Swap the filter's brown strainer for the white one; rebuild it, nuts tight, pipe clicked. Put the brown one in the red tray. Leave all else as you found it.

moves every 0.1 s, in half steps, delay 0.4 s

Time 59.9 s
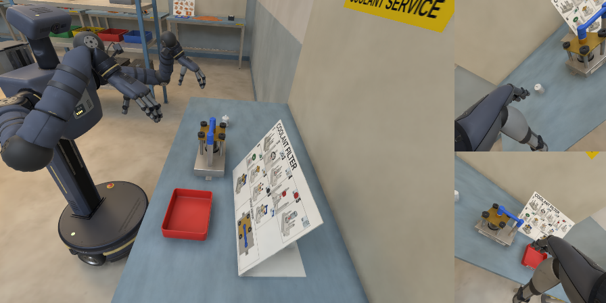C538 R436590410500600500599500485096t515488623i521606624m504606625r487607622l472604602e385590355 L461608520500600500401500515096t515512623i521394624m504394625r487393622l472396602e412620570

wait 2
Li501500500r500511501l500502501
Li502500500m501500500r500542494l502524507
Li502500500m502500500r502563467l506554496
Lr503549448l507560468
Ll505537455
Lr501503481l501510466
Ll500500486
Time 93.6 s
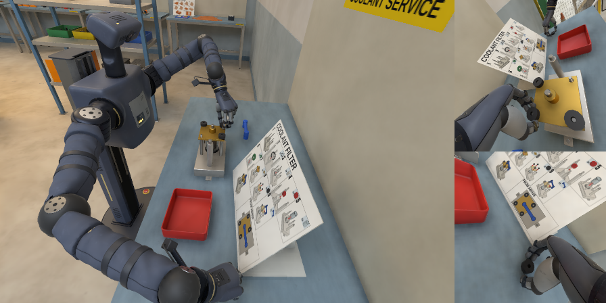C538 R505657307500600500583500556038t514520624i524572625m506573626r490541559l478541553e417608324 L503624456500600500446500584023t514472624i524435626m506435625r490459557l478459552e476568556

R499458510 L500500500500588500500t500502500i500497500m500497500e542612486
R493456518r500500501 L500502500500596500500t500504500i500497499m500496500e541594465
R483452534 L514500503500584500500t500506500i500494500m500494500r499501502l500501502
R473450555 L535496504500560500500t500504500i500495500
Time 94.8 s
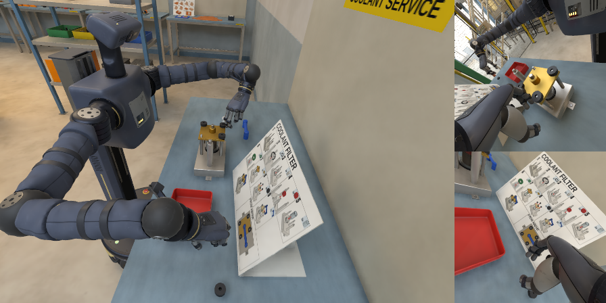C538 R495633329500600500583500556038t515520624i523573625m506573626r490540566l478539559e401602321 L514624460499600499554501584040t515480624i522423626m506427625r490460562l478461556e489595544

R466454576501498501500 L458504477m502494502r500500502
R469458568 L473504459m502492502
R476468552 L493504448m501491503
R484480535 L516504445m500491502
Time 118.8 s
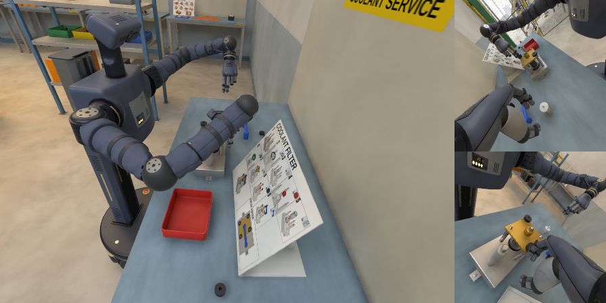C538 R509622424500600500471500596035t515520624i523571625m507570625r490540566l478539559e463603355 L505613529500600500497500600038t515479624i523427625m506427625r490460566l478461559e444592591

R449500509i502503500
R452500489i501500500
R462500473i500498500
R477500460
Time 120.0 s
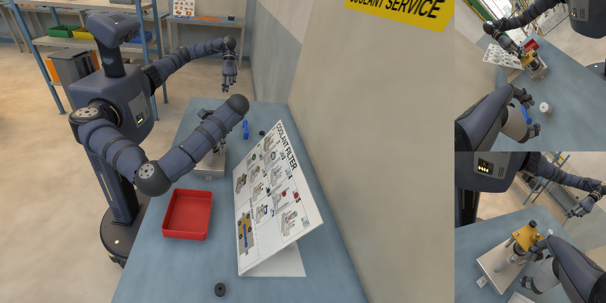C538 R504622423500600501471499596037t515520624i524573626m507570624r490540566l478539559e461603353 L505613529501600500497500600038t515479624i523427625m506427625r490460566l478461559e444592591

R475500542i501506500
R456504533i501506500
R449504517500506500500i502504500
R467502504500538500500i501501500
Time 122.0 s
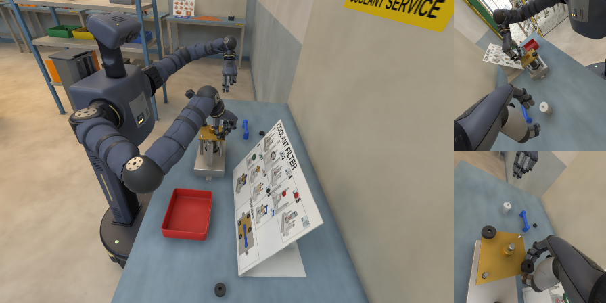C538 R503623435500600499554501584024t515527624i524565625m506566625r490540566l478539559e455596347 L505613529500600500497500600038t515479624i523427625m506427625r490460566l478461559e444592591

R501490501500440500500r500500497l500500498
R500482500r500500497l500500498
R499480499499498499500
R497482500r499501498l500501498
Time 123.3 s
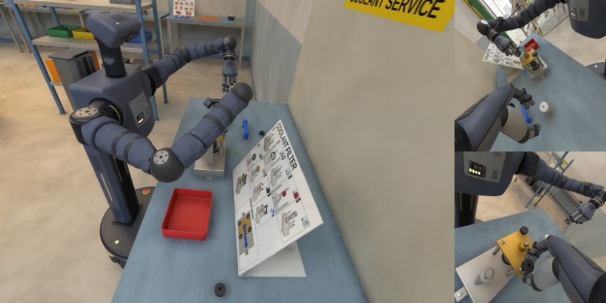C538 R503618435500600500464500593022t515528624i524564625m506565624r490541557l478542551e466600361 L505613529500600500497500600038t515479624i523427625m506427625r490460566l478461559e444591591

R446464443500526500500e448486434 L472496409500516500500
R439476436500526500500e436496425 L469498401500518500500e541478476
R439494436501526501500e431504428 L469500401500520500500e547476470
R445508445501524501500 L469500404500520500500e549474465
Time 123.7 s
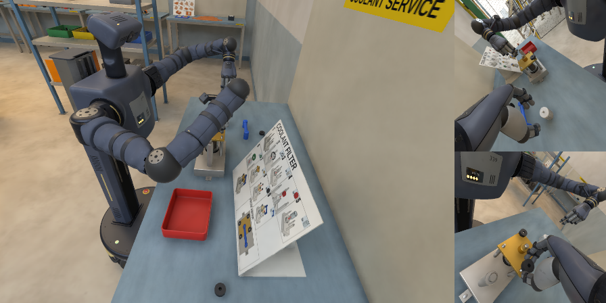C538 R500613432500600500471500596022t515528624i524564625m506565624r490542556l478542551e464598358 L503613522500600500502500600038t515479624i523427625m506427625r490460566l478461559e446591590

R452524455500520500500 L469500404499520501500e551478460
R460538460500520500500 L470498402497520500500e554476452
R463556463499522501500 L470500402499520499500e555474445
R463574463499526501500 L470500402500520500500e557476438
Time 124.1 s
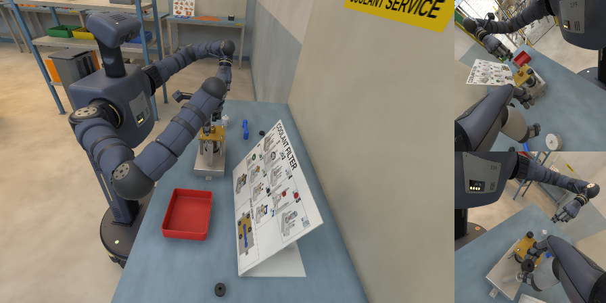C538 R485610418500600500493500600022t515528624i524564625m506565625r490542556l478542551e447597339 L495613499500600501518499598038t515479624i523427625m506427625r490460566l478461559e458585582

R463584463501528501500 L469500404500518500500e555478434
R465590465501530501500 L472502412499516501500e548482435
R467592467500530500500 L476506422497516500500e541488439
R470592470500530500500 L480518441499514499500e533498450
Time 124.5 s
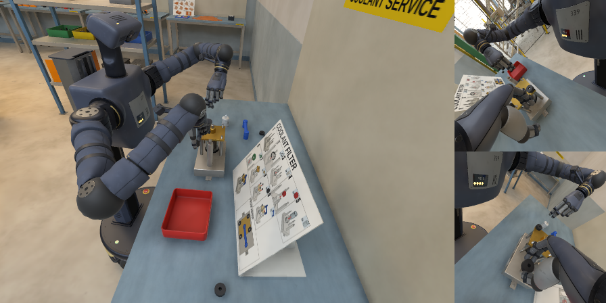C538 R478620411500600500507500600022t515528624i524564625m506565625r490542556l478542551e435601331 L490613480500600500532499595038t515479624i523427625m506427625r490460566l478461559e467581574

R473586473500528500500 L486528458500510500500e524504465
R479572482499522499500 L493536476499506501500e514508480
R487556490499516499500 L500540492497504500500
R496540496500510500500 L500536500499504499500
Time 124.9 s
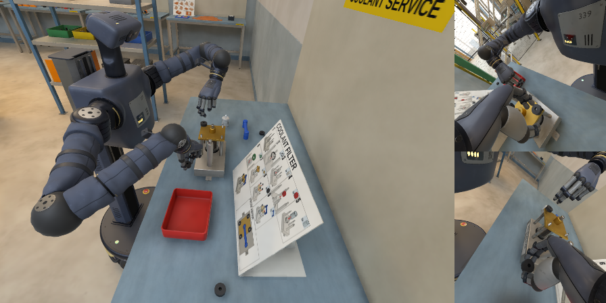C538 R470640403500600500529500596022t515528624i524564625m506565625r490542556l478542551e415605324 L484614461500600500543500590038t515479624i523427625m506427625r490460566l478461559e478577559

R500526500t502513496i499494498m500494498r500501500 L500526503t500497500i500503500m500504500
R500512500t501504499i499498499m500498499 L500512500500500500500t500496500i500504500m500505500
Rt500499500i500501500m500501500r500499500 Lm500505500
R500500500t500498500i500502500m500502500r500499500 Lt500497500i500504500m500505500
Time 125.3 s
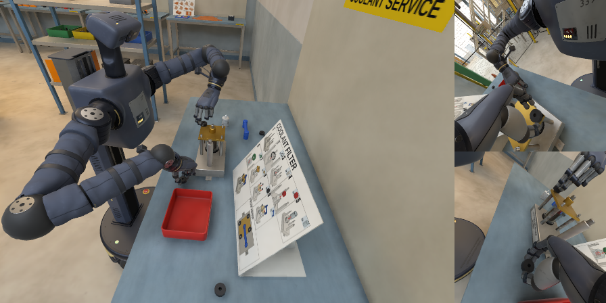C538 R466654399500600500544500590022t515528624i524564625m506565625r490542556l478542551e402606322 L482622457500600500548500588038t515479624i523427625m506427625r490460566l478461559e482579554

Rt500497500i500503500m500503500 L499500501500492500500t500497500i500504500m500505500
Rt500496500i500504500m500504500 L500500500500458500500t500497500i500504500m500505500
Rt500495500i500506500m500505500r500500503l500498504 L501500501500424500500t500496500i500504500m501500500e462456538
Rr500499503l500499503 L500498503500414500500t500499500i500499500m500501499
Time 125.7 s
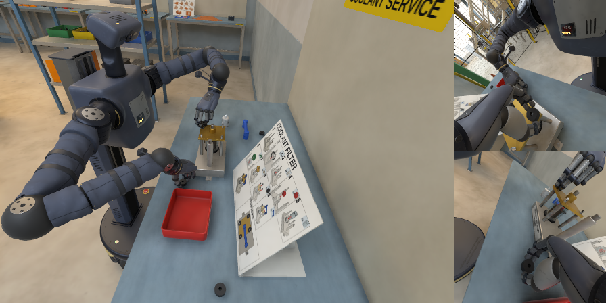C538 R466657399500600500545500590026t515526624i524566625m506567625r490542556l478542550e401607322 L482624457500600500548500588029t515475624i523431625m506433625r490460566l478461559e482581554

Rr500499507l501498505 L499498501500418500500t501493498i499503499m500505498r500500498l501500499e456426513
Rl500499503 L500500500500422500500t502487496i499507498m499510496r500500497l501500497
L500500500500422500500t503483495i499509497m499511496r500500497
Rr500500502l500500502 L500498500500422500500t502489497i499506498m500507497r500500497l501500497
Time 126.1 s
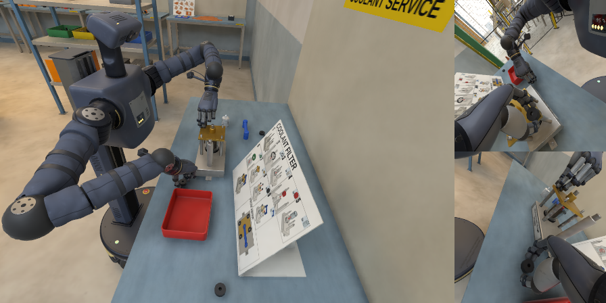C538 R467657399500600500545500590035t515521624i524571625m506571625r490541558l478541553e401607322 L483624457500600500512500599025t514473624i524433626m506434626r490460566l478461559e478576558

Rr500500502 L500498500499426499500t501490498i499505499m500506498r500500497e477432458
L500498500499452499500t501489497i499506499r500500497l501499498
Rl500500502 Lr500500497l500500498
L500498500500496500500l500500498
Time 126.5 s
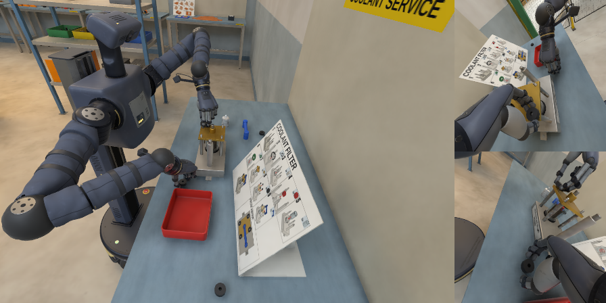C538 R467657399500600500544500590038t515520624i524573625m506573625r490540564l478540556e401607322 L482624457500600500455500589023t515472624i524434625m506436625r490460563l479461557e470561558

Lr500499497l500500498
Rl501500501
hold
Lr499499499l500499499
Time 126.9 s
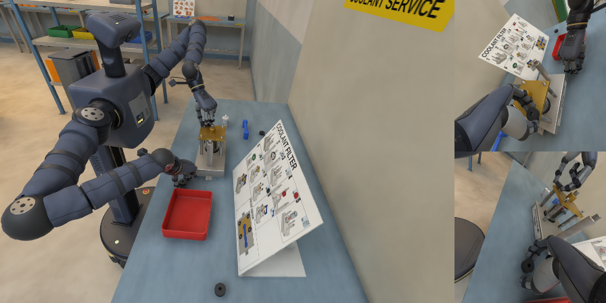C538 R467657399500600500544500590038t515520624i524573625m506573625r490540565l478539559e401607322 L482624457500600500432500573023t515473624i524434625m506435625r490460560l479461554e467552553

hold
hold
Lr500499499l500499499
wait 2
R500478500t500499500i500502500m500502500 Lt501493499i499503499m500503499
R499456499500504500500 L500498503t500499500i500501500m500501500
R501446496500516500500 L506496523t500501500i500499500m500499500
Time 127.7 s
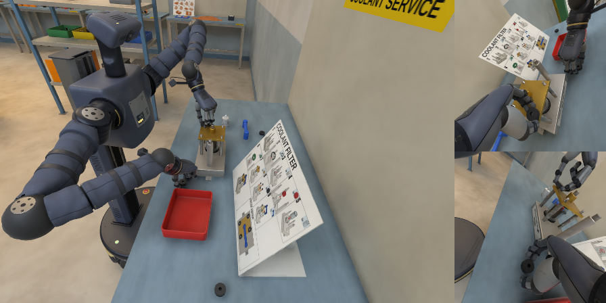C538 R467657399500600500544500590038t515520624i524573625m506573625r490540566l479539560e401607322 L482624457500600500431500573023t515473624i524434625m506435625r490458556l478459551e467551552

R503448492500530500500 L510496544t500502500i500497500m500497500
R507452484500536500500 L500498554501502501500t500504500i500498500m500496500
R510456476500536500500 L483500551t500505500i499500499m500493500r500501502l500501501
R510460470500534500500 L463502534t500504500r500501504l501502505e473504533
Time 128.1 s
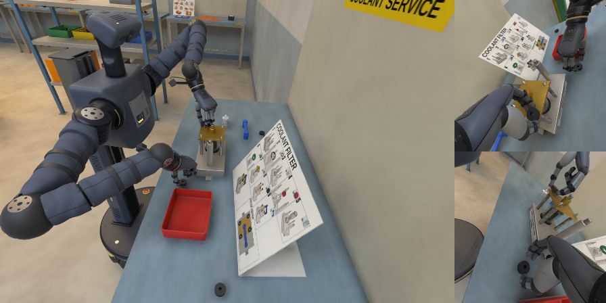C538 R467651399500600500547500588040t515519624i524574625m506574625r490540566l479539560e401606321 L483624457500600500431500573025t515473624i524433625m506435626r490458556l478459551e467551553

R510462465500536500500 L449502511i500505499r500503504l500501504e479490510
R511464460500536500500 L445500484r500501506l500501503e494476480
R513466459500536500500 L450500462t500501500m500499500l500500502
R516468459500536500500 L473502451
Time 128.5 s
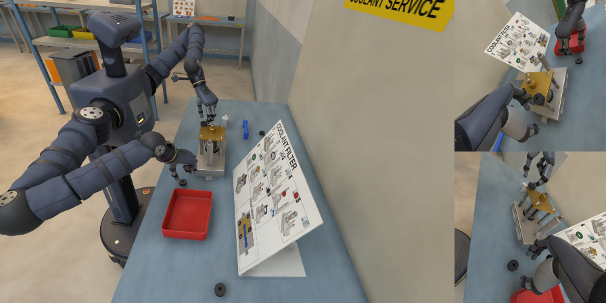C538 R469641395500600500568500573040t515519624i524575625m506574625r490540566l479539560e397602321 L482623467500600500432500573036t515477624i523424626m506429625r490459557l478459551e462556563

R517468460500536500500 L494504449i500499500r500500502l501500502
R517468460500534500500 L520504458m501491502r500500502
R517468460499534501500 L541504473i500499500m501490503l500500502
R517468463499536501500 L554504494i500499500m501489503l500500502e513512499
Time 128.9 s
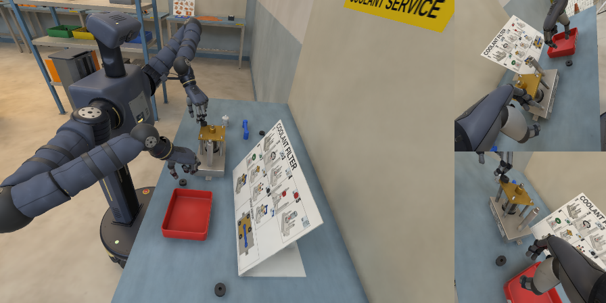C538 R471633387500600501585500552040t515519624i524575625m506574625r490540566l479539560e393600321 L472623463501600500432500573034t515479624i524428625m505432624r490460564l478461556e460551560

R517466466499536499500 L557504517500498500500m500491502e504516518
R514466466500536500500 L541502535m500498500e494522537
R513464462499536501500 L521498544m499502499
R513466462499534501500 L501498547m499504499
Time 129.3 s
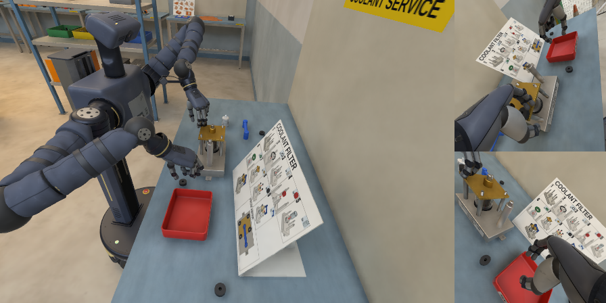C538 R474626378500600501596500527040t515519624i524575625m506574625r490540566l479539560e392600321 L476623455500600500432500574038t515479624i524427625m507427625r490460566l479461558e465549551

R514468463500534500500 L486500545
R513472470499530499500 L466500531i499506500m500502500
R507478479497522500500 L451500513i500507499
R503488486499512501500 L445500484i501507499e496474479
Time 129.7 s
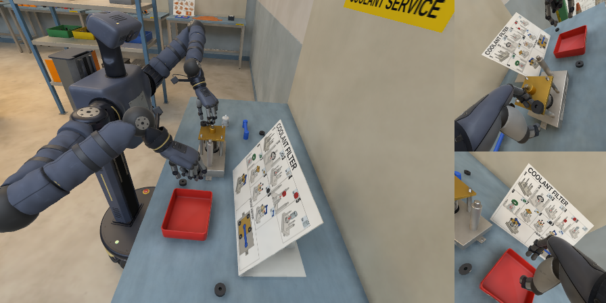C538 R478618369500600500600500500040t515519624i524575625m506574625r490540566l479539560e394599321 L484623463500600500432500573041t515480624i524423626m507424625r490460566l479461559e465553558

R500496492500504500500 L449500460e506460452
L472500449i500499500e517462441
L493504448e524474439
L523504458i500498500m501493502e525490455
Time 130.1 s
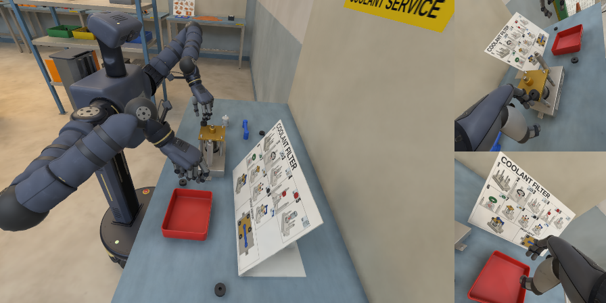C538 R480613364500600500598500481040t515519624i524575625m506574625r490540566l479539560e399599321 L477623468500600500431501573037t515480624i523428625m506426625r490460566l479461559e460556565

L542504472i500498501m501491503e523504475
L554504494m500490503e517514500
L555502516m499491502e507522521
L542500534e496524538
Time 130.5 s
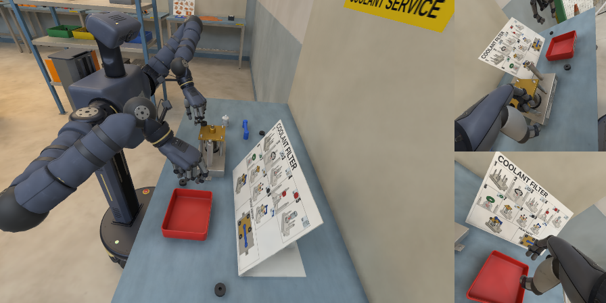C538 R480612363500600500598500480040t515519624i524575625m506574625r490540566l479539560e400599321 L472623458501600500432500573034t515480624i524428625m506433623r490460566l479461559e462548554

L524498544m500502500e486524548
L501498547m500504499e479522552
L483500545i500502499m500504499e473518550
L466500531i500505499e476508533
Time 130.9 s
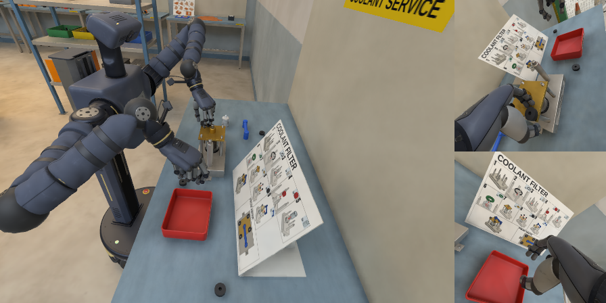C538 R480613363500600500598500480040t515519624i524575625m506574625r490540566l479539560e400599321 L482623458500600500432500573040t515479624i524426626m507422626r490460566l479461559e466550552

L452500511i500507499e483494508
L446500483i501506499e499476479
L449500460i501502500e510464453
L472500449i501500500e517464441
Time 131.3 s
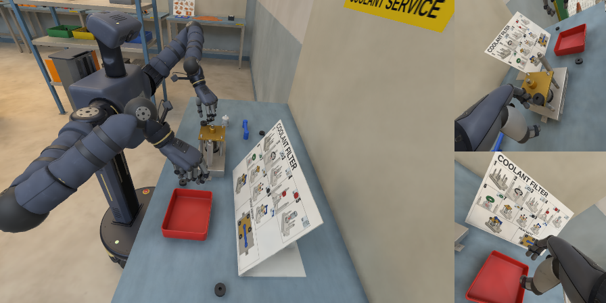C538 R480613363500600500598500480040t515519624i524575625m506574625r490540566l479539560e400599321 L482623467500600500431500573041t515480624i523422626m507426625r490460566l479461559e461555563

L494502446i500498501e524474439
L523504458m501493502e525490455
L542504472m500491503e523502475
L554504494m500490503e516514499
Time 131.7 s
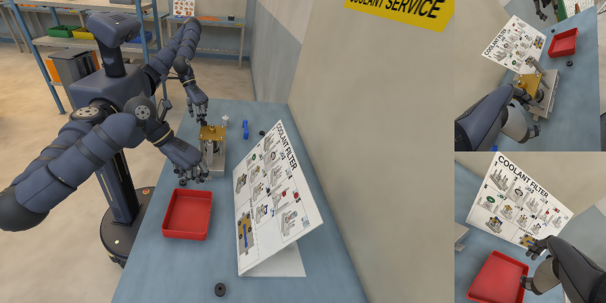C538 R480612363500600500598500480040t515519624i524575625m506574625r490540566l479539560e400599321 L472622464501600500431501573034t515480624i524429625m506432624r490460566l479461559e460551560

L555502516m499491503e508522520
L542502534m499497501e497526537
L524500544m500502499e486524548
L501498547m500504499e476522552
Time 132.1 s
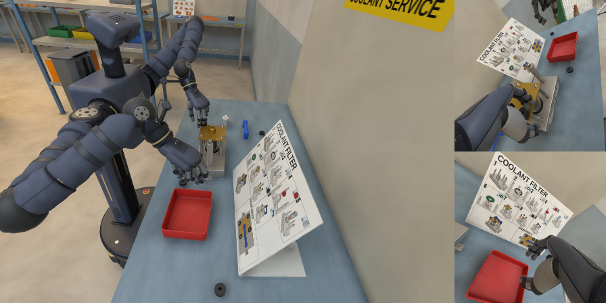C538 R480613363500600500598500480040t515519624i524575625m506574625r490540566l479539560e400599321 L476622455500600500432500573037t515479624i524427626m507428625r490460566l479461559e464548551

L483498545m500504499e473518550
L466500531i500505499e476508533
L452500511i500507499e484492510
L445500484i501506499e497476480
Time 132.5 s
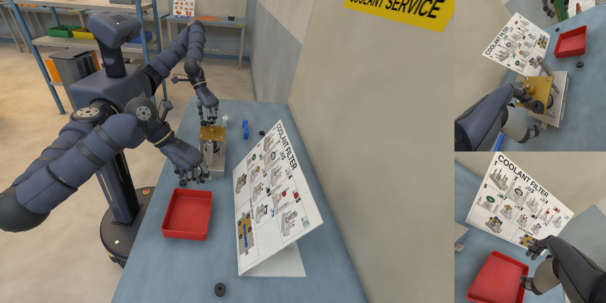C538 R480613363500600500598500480040t515519624i524575625m506574625r490540566l479539560e400599321 L484623463500600500432500573041t515480624i524424626m506424626r490460566l479461559e464553558

L450498459e510464453
L472500449i500499500e518464439
L494504449i500498500m501496501e524472439
L523504458m501493502e524490453
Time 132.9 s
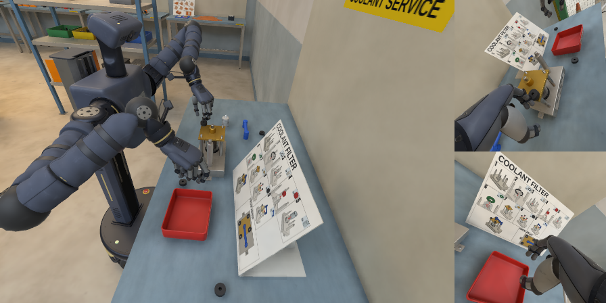C538 R480612364500600500598500480040t515519624i524575625m506574625r490540566l479539560e400599321 L477623468500600500431500573037t515480624i523428625m506427626r490460566l479461559e459555565

L542504472m501490502e523504475
L555506493m500489503e517516497
L559506508m499490502e513520513
L537504511m499497501
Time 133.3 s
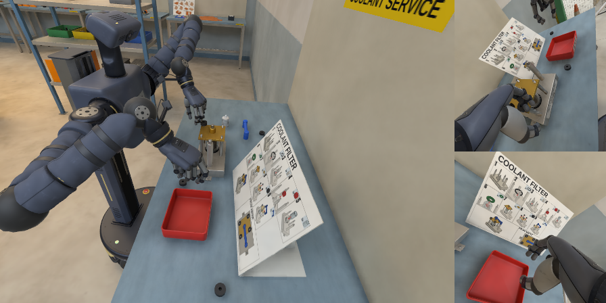C538 R480612363500600500598500480040t515519624i524575625m506574625r490540566l479539560e400599321 L472622458501600500432500573034t515480624i524427625m506434623r490460566l479461559e462547554

Lm499501500
Lm500503499
Lm500504499
hold
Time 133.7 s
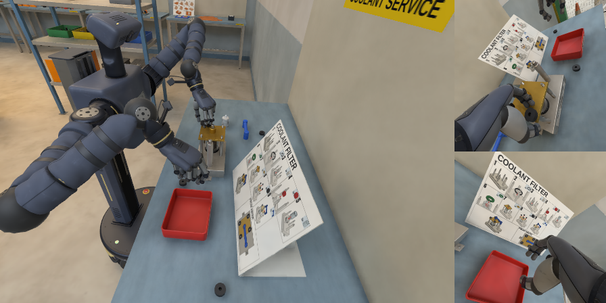C538 R480613363500600500598500480040t515519624i524575625m506574625r490540566l479539560e400599321 L482623457500600500432500573039t515479624i524427625m507424626r490460566l479461559e466550552

hold
hold
hold
R499500499
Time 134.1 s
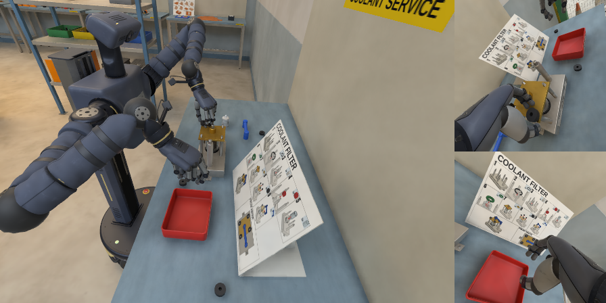C538 R480613363500600500598500480040t515519624i524575625m506574625r490540566l479539560e400599321 L482623457500600500432500573038t515480624i524427625m506426625r490460566l479461559e466550552

hold
R499500501
hold
hold
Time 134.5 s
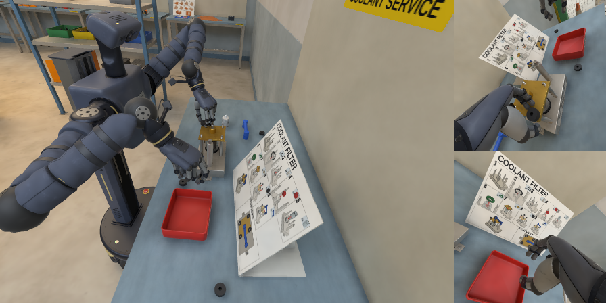C538 R480613363500600500598500480040t515519624i524575625m506574625r490540566l479539560e400599321 L482623457500600500432500573038t515480624i524427625m506427625r490460566l479461559e466550552

hold
L507498521
L511498542
L501498552
L484500550
